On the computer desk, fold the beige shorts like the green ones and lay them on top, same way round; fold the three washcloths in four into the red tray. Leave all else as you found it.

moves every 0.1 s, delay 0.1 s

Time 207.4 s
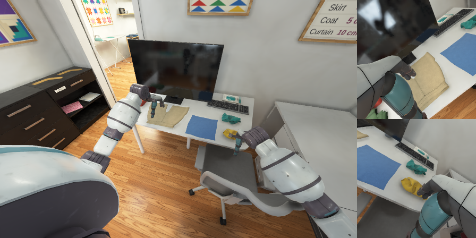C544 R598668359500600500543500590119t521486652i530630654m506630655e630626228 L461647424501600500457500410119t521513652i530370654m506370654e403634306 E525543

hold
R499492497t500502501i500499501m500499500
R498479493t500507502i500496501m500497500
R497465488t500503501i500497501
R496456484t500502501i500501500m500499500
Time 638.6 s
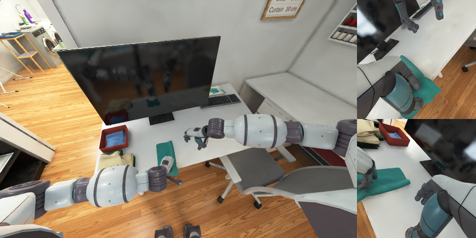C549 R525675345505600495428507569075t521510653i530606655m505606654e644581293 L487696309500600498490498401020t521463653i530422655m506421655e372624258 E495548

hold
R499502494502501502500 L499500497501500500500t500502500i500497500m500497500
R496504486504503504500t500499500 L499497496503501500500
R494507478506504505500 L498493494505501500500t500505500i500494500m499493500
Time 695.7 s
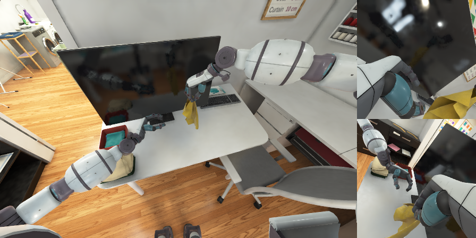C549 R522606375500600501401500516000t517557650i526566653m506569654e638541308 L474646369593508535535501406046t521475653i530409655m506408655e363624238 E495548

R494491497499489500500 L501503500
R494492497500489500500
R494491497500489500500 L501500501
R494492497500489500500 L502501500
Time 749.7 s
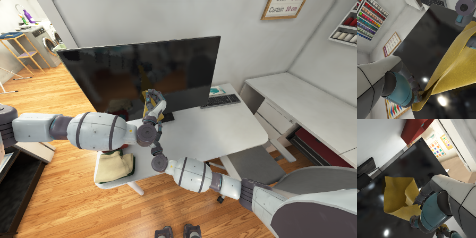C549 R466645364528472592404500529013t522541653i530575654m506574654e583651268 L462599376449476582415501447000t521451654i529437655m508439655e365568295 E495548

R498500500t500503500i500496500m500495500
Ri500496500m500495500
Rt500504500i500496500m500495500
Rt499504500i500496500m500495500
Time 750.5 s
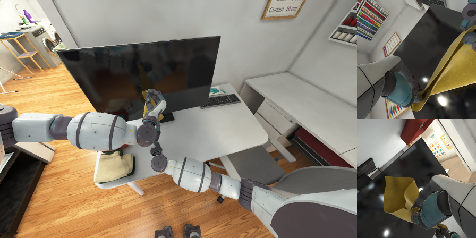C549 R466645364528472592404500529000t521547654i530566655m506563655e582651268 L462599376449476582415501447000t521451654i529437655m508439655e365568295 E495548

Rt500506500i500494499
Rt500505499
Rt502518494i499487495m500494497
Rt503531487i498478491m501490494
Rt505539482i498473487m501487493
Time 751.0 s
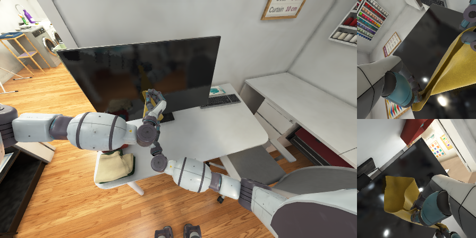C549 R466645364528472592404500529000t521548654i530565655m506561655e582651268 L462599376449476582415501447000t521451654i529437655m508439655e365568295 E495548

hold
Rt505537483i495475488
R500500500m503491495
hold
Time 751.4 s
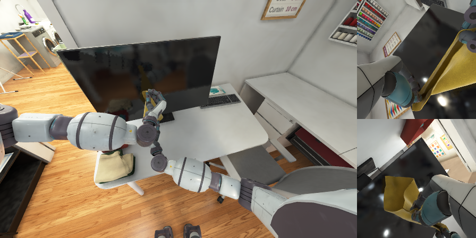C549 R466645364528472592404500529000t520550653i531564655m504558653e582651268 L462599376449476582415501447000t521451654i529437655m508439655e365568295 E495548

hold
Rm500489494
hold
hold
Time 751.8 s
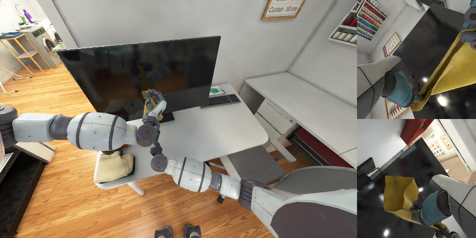C549 R466645364528472592404500529000t521550653i532564655m505559654e582651268 L462599376449476582415501447000t521451654i529437655m508439655e365568295 E495548

R500500498499499500500 L500499500498501499500
R500499497498498500500m503491495 L500499500495501498500
R501499495497497501500 L499498500493502496500
R502499494496496501500 L499499499492503495500e492489495
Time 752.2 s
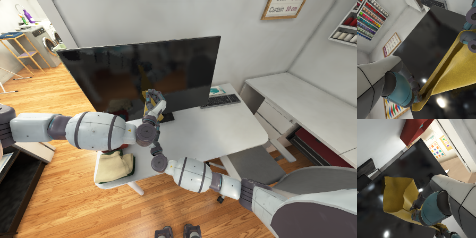C549 R466644363527474593404501528000t521550653i532564655m505558654e584651268 L463599376449480584415500448000t521451654i529437655m508439655e364567294 E495548

R502498493496496501500 L499499499490503495500
R502498493496496501500 L499499500489503495500
R502498492496495501500 L499500500489503494500
R502498492496495501500m501490494 L498501500489503494500
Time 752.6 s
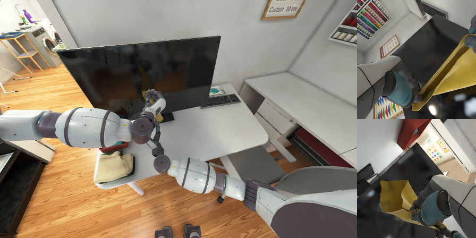C549 R466644360521480596402501522000t521550653i532564655m506559654e589650267 L462600376452496588412500452000t521451654i529437655m508439655e360562291 E495548

R503498492496495501500 L499501500489503494500
R502498492496495501500 L499501500489503494500
R503498491496495501500 L499501500490503494500e492485492
R503497491495495501500 L499502500489503494500
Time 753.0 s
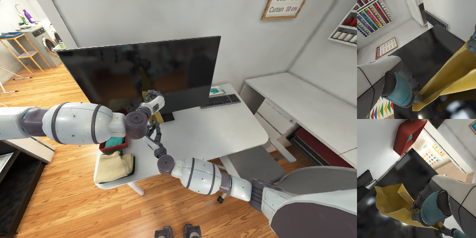C549 R467643357515486598401501515000t521550653i532564655m504558653e594648266 L462601376456513589410500455000t521451654i529437655m508439655e357558287 E495548

R503497491494495501500 L498501500489503495500
R503498490492495500500 L498503500488503495500
R503498489490494500500 L499504500489503495500
R503496489489494500500 L499503501489503495500
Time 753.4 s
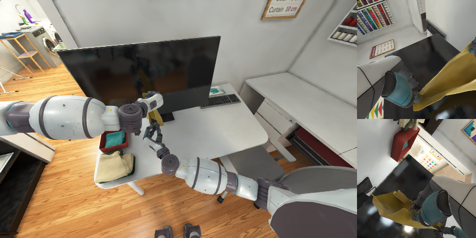C549 R468643353508495600400501508000t520550653i532564655m504558653e600645268 L462603376461530587409500459000t521451654i529437655m508439655e354553285 E495548

R504497489489494500500 L498505501489503496500
R503496488489494500500e517485515 L498505501488503496500
R504496488489494500500e517483516 L498506500488503495500
R504497488489494500500e516483515 L498506500488503495500
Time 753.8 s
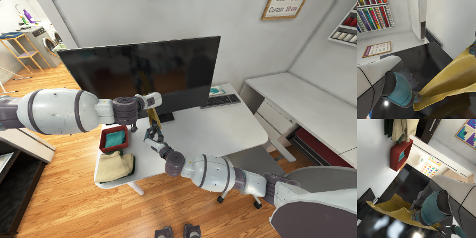C549 R469642348499511599400501499000t520550653i532564655m504558654e607639273 L461605376467545583407500463000t521451654i529437655m508439655e352548282 E495548

R504497489489494500500 L498506500489504495500
R504496489488495500500 L499507500489504496500e498484497
R504496489488495499500 L499507500490503496500
R504495489488496499500 L499506500490502497500
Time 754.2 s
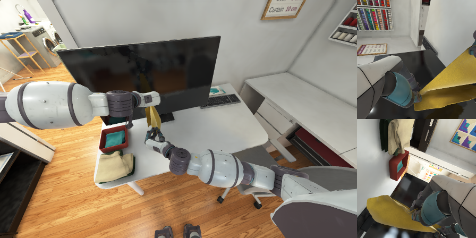C549 R470641343492526596400501491000t520551653i532564655m504558654e613632279 L461609376474559576405500467000t521451654i529437655m508439655e351543281 E495548

R503496489488496499500 L499508500491501497500
R503495490488496498500 L500507499492501497500
R503494490488496498500 L500508498492501497500
R503494490488497498500 L499507498492502498500
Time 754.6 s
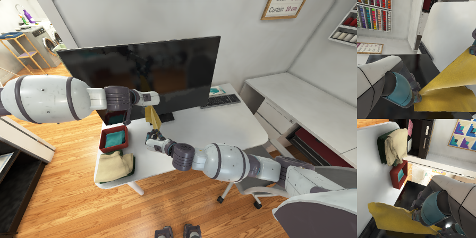C549 R471640339487542590401501485000t520551653i532564655m504558654e616625286 L461612375478569569405500469000t521451654i529437655m508439655e351540281 E495548

R503494489487497498500 L499508498492502498500
R503494490487496498500 L500508497492501498500
R503493490488496498500 L500509497492501497500
R503493491488497498500 L500509497492501497500
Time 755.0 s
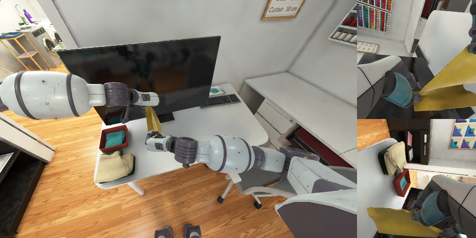C549 R472639334484557581402501480000t520551653i532564655m504558654e619617292 L461616374481576562404500471000t521451654i529437655m508439655e351536282 E495548

R502493491488497498500 L500509497492501497500
R502493491487497497500 L500509497492501498500
R502494492487498497500 L500510497493501498500e505489505
R502494492487499497500 L501511496494500498500
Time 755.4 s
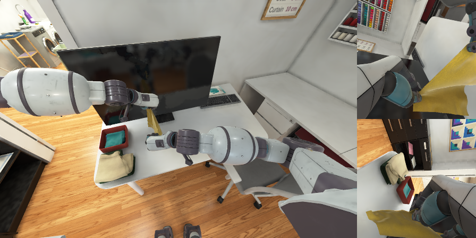C549 R473636329483570570403501476000t520551653i532564655m504558654e619610299 L461620372485583553404500472000t521451654i529437655m508439655e353533283 E495548

R502494492488499497500 L501512496494500498500
R502493492488499497500 L501513495493500498500
R502493493487499497500 L500512495493500498500
R502493493487499497500e497482515 L501513495493500499500
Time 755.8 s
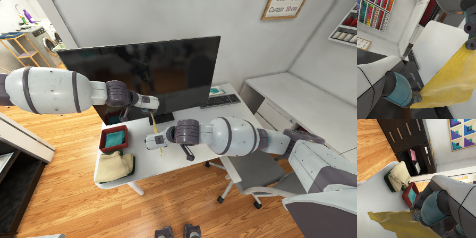C549 R474634325486581557403500475000t520551653i532564655m504558654e618605304 L462625370487588546404501472000t520451654i529437655m508438655e354531285 E495548

R501494493488499497500 L501513495494500499500
R501494494490499497500 L501512496495500498500
R501495496491499497500 L500510496496500498500
R501496497494499498500 L500507497497500499500
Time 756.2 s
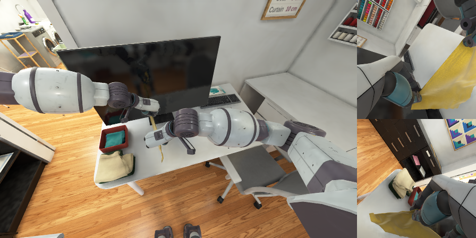C549 R475632322488589543404500473000t520551653i532564655m504559654e617599308 L462630367489592539404501472000t520451654i529437655m508438655e355531286 E495548

R500498498t506534484
R500500498498500500500 L500502499499500500500
R500500499499500500500
hold
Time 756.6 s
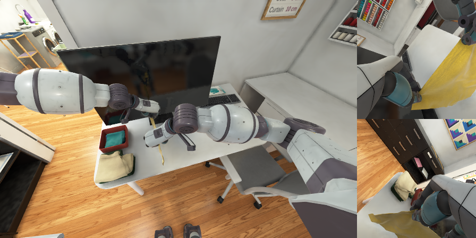C549 R475631321489591539404500473000t519551653i532564655m504559654e616598309 L462632367490592537404500472000t520451654i529437655m508438655e356531287 E495548

hold
hold
hold
hold
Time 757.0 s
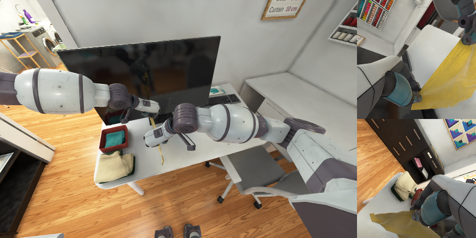C549 R475631321489591539404500473000t519551653i532564655m504559654e616598309 L462632367490592537404500472000t520451654i529437655m508438655e356531287 E495548

hold
hold
R499505498 L500502497
R499510496 L500504494
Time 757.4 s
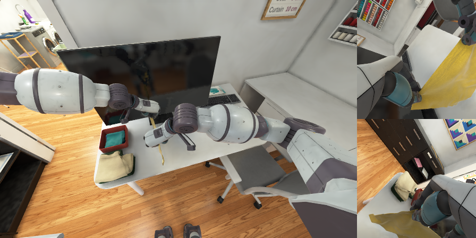C549 R475632321489591539404500473000t519551653i532564655m504559654e616599309 L462632367490592537404500472000t520451654i529437655m508438655e356531287 E495548

R499514493 L500507492499500500500
R499515493 L500507491
R500517495 L501509493499500499500
R503517498 L503511496498500499500e503503504
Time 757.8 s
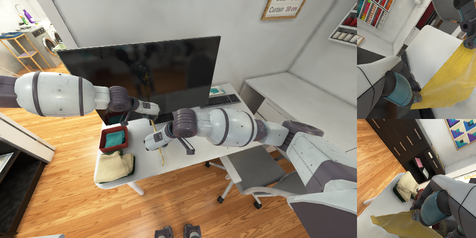C549 R475636319489591539404500473000t519551653i532564655m504559654e616602307 L462634364490593536404500472000t520451654i529437655m508438655e355533286 E495548

R509515501499500500500 L509513500
R515514502 L515513503
R518514503 L518515503499500500500
R518513504499500500500 L519513504499501500500
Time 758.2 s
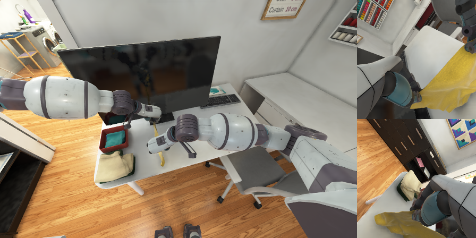C549 R479644319489592538404500473000t519551653i532564655m504559654e622603302 L466640363490593534404500472000t520451654i529437655m508438655e358537291 E495548

R517512504 L518513503
R515513504 L517513504499500499500
R515513504499500499500 L516514504
R515513504 L516513505
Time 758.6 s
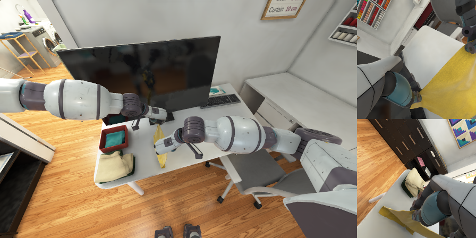C549 R485649320489592537404500473000t519551653i532564655m504559654e628601298 L474645365491594533404500473000t520451654i529437655m508438655e363542296 E495548

R515513505499500500500 L516514505
R515513504499500500500 L516513505499500500500
R515513504 L516513504
R515513504499500500500 L515513504e513510511
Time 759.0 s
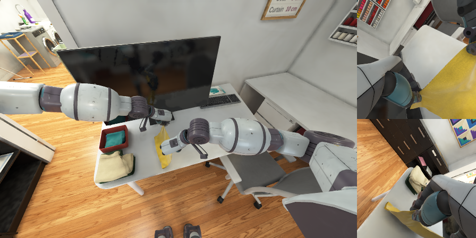C549 R492654322490593536404501473000t519551653i532564655m504559654e633600294 L480651367491594532404500472000t520451654i529437655m508438655e369547301 E495548

R514514504498500500500 L515515503e513512511
R514513504 L515513505500500499500
R515514504 L516514504
R515514504499500500500 L516514505
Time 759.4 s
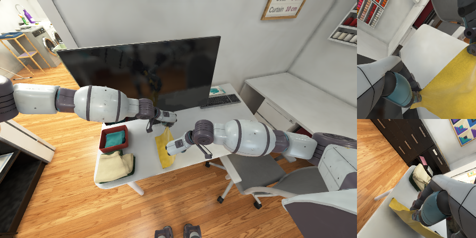C549 R497660324490593535404500472000t519551653i532564655m504559654e637598290 L486656368492595531404500472000t520451654i529437655m508438655e374552306 E495548

R515513505 L516514505
R514513504499500499500 L515514504499500500500
R515514504 L515514504
R515514504499500500500 L516514504
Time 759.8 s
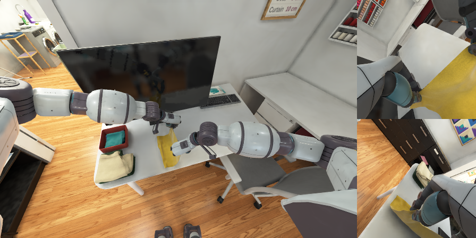C549 R503665325491594534404501472000t519551653i532564655m504559654e640596287 L493662370492595530404500472000t520451654i529437655m508438655e380557310 E495548

R514514504 L516515504
R514514504499500500500 L515513505
R515514505 L515514505500500499500
R515514504499501499500 L515514505
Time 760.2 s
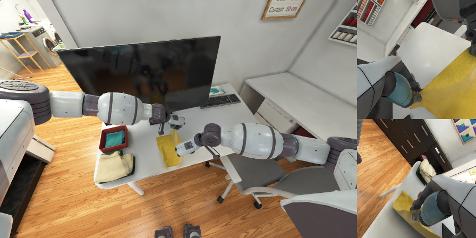C549 R509671327491594533404500472000t519551653i532564655m504559654e643595284 L499668372492595530404500473000t520451654i529437655m508438655e386563313 E495548

R513513504 L514514504499500500500
R512512504499500500500 L513512504
R511510504 L510510504
R508508503 L508509502
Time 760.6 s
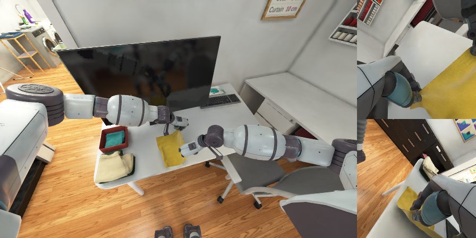C549 R515676329491594532404500473000t519551653i532564655m504559654e645594282 L505673374492595529404500473000t520451654i529437655m508438655e391567315 E495548

R504504501 L504505501
L502501500
L500499500500500499500
hold
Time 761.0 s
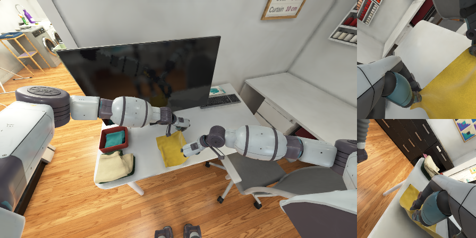C549 R517678329491594532404500473000t519551653i532564655m504559654e646594282 L506675374492595529404500472000t520451654i529437655m508438655e392568315 E495548

hold
hold
hold
L500500499
R499500499
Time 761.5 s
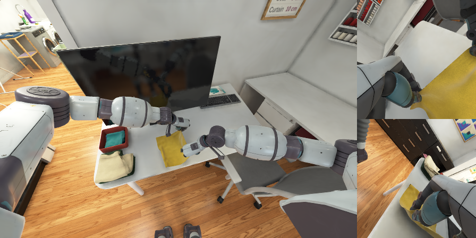C549 R517678329491594532404500473000t519551653i532564655m504559654e646594282 L506675374492595529404501472000t520451654i529437655m508438655e392568315 E495548

L500500499
hold
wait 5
R503500501 L503501501
R506501501 L507502502e508498504
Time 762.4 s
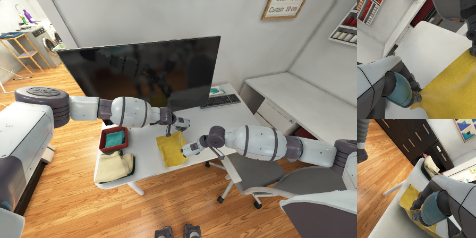C549 R516678329491594532404500473000t519551653i532564655m504559654e646594282 L507675374492595529404501472000t520451654i529437655m508438655e392568315 E495548

R510502503 L511503503e512499506
R513503504 L513503504e513502506
R515504504 L514505504e513505506
R514503504 L515504504e514505506
